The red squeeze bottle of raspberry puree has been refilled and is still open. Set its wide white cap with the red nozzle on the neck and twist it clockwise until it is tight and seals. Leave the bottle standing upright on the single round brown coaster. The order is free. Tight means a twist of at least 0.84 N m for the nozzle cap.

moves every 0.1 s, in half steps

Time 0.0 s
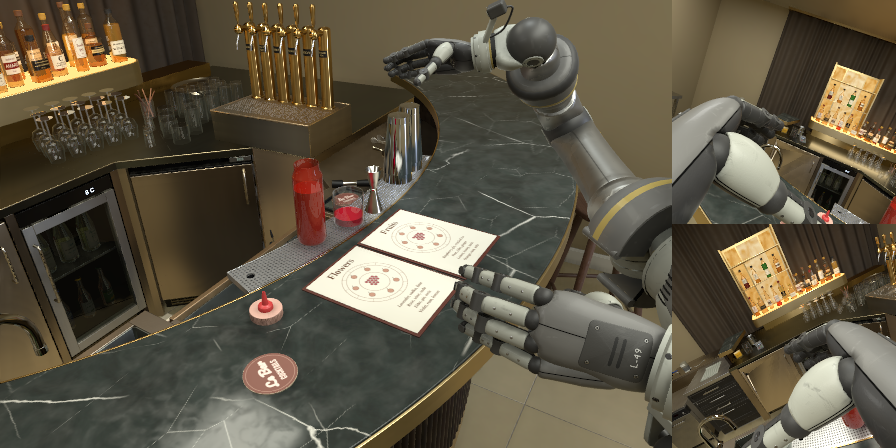C530 R527553469413536467461490591081t513490603i518589604m503590605r489590602l476588586e614593505 L538567339478532592594532512081t513510603i518411604m503411605r489410602l476412586e581634270

hold
R499504504
R498510509500502498500
R497518519500504498500
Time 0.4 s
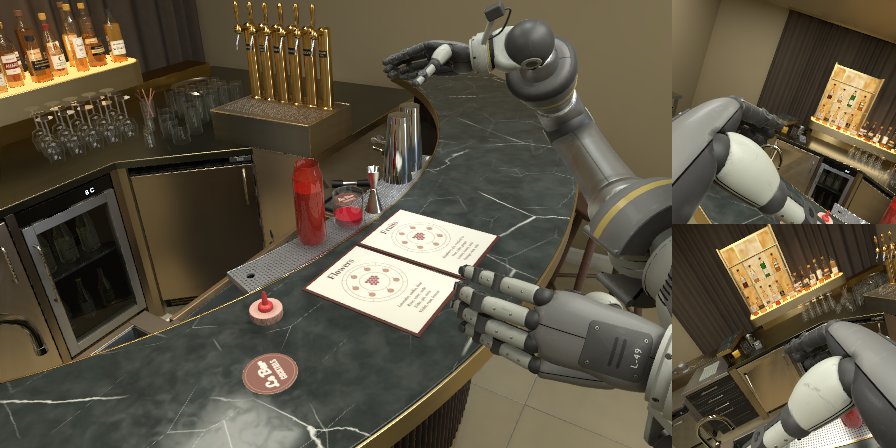C530 R527554470413537467461490592081t513490603i518589604m503590605r489590602l476588586e615594506 L538567339478532592594532511081t513510603i518411604m503411605r489410602l476412586e581634270

R495530529499508496500
R494542542499510496500
R489554553499512494500
R489564563497514492500
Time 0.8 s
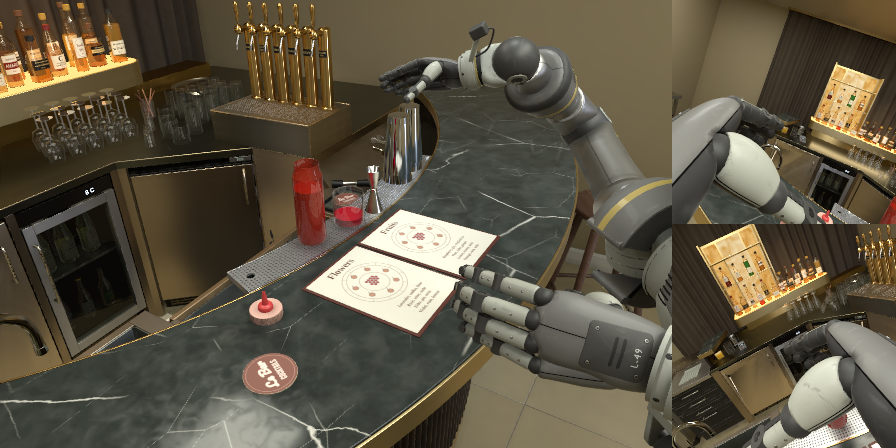C530 R525563479412539473467492594081t513490603i518589604m503590605r489590602l476588586e624595505 L538567339478532592594532511081t513510603i518411604m503411605r489410602l476412586e581634270

R486572570497516492500
R485574572499518492500
R485576572498518490500
R485576572498516490500
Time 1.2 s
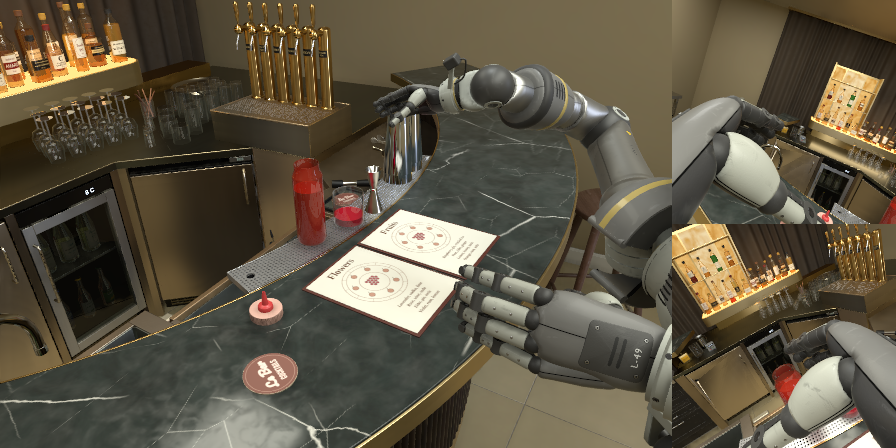C530 R521581497412545484480496598081t513490603i518589604m503590605r489590602l476588586e633595504 L538567339478532592594532511081t513510603i518411604m503411605r489410602l476412586e581634270

R487574574498516490500
R487574574498518490500
R485576572499518492500
R483576570499516492500
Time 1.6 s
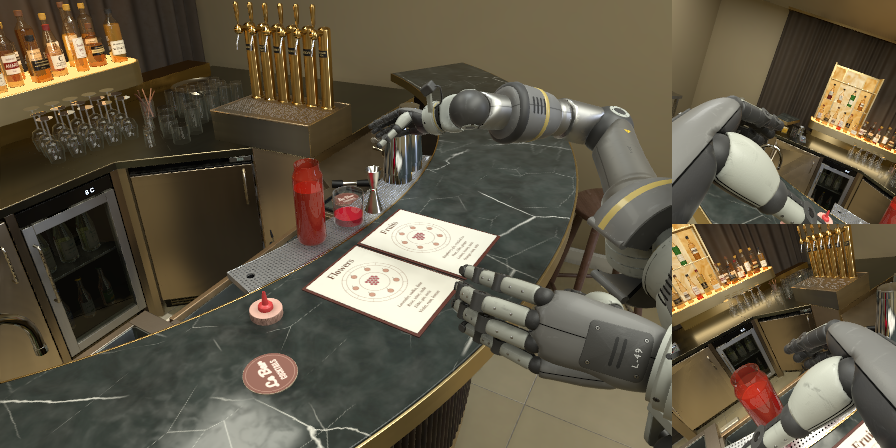C530 R519596511413550493491498600081t513490603i518589604m503590605r489590602l476588586e634596504 L538567339478532592594532511081t513510603i518411604m503411605r489410602l476412586e581634270

R482574568497516492500
R477572563497516492500
R471570552499514492500
R465566541499510494500
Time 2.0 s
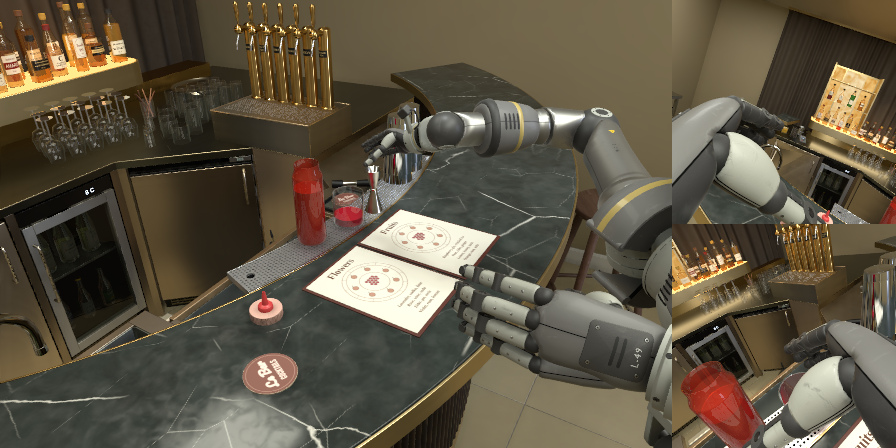C530 R514612525416555502502500600081t513490603i518589604m503590605r489590602l476588586e629597505 L538567339478532592594532512081t513510603i518411604m503411605r489410602l476412586e581634270

R461560532500506498500
R461548519500504498500
R465538509
R472526503
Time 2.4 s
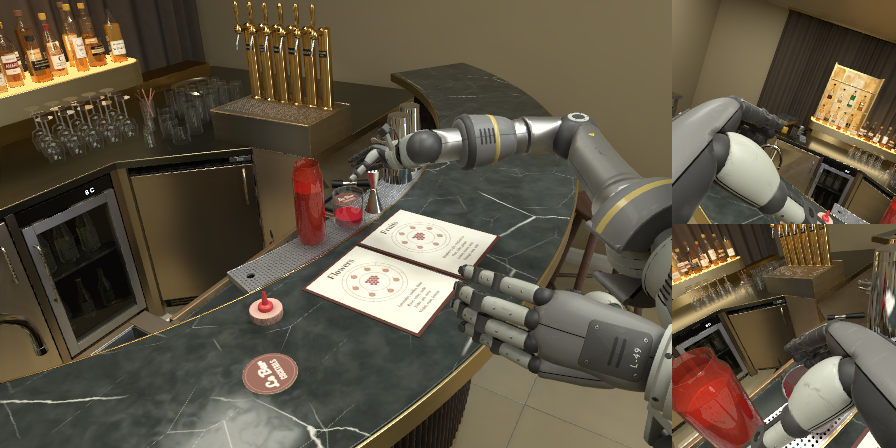C530 R505624530417556504505500600081t513490603i518589604m503590605r489590602l476588586e619599506 L538567339478532592594532512081t513510603i518411604m503411605r489410602l476412586e581634270

R482516501
R490508500
hold
hold
R500500500
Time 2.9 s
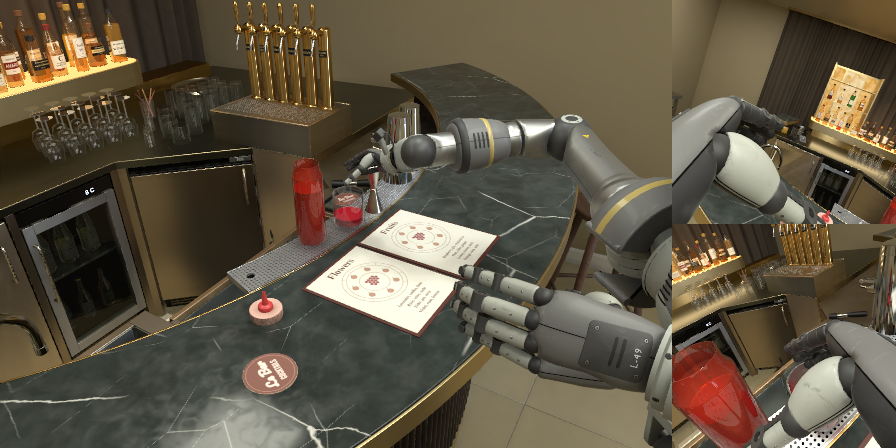C530 R503626530417556504505500600081t513490603i518589604m503590605r489590602l476588586e617600506 L538567339478532592594532512081t513510603i518411604m503411605r489410602l476412586e581634270

R496500501
R488500502
R474506503
R462516503502502500500
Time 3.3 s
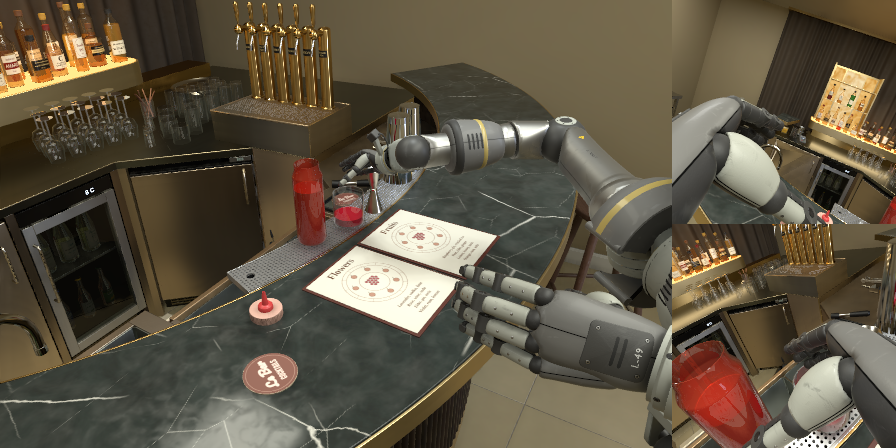C530 R499626531417556504505500600081t513490603i518589604m503590605r489590602l476588586e614601507 L538567339478532592594532512081t513510603i518411604m503411605r489410602l476412586e581634270

R450526505
R444536504
R442538503
R443536502
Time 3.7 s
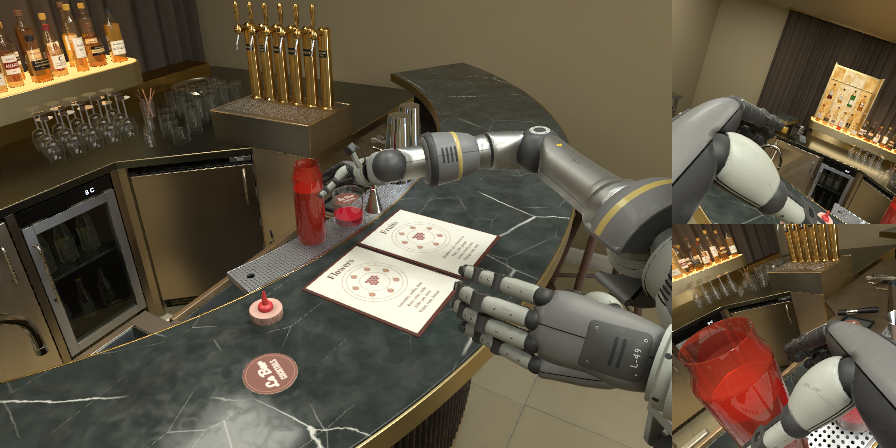C530 R488633531417556505506499600081t513490603i518589604m503590605r489590602l476588586e602606506 L538567339478532592594532512081t513510603i518411604m503411605r489410602l476412586e581634270

R454532502
R464526503
R476516502
R486508501
